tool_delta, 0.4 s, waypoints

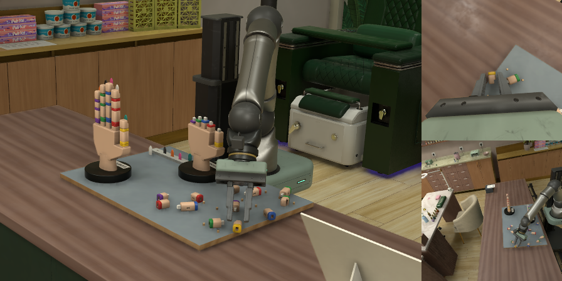R 80 623 1418, -6 84 -54, -99 0 11, 26. Base. Camera 670, 1 30 95, 100 -3 0

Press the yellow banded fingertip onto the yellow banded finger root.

R490500514500500499500 B500500500
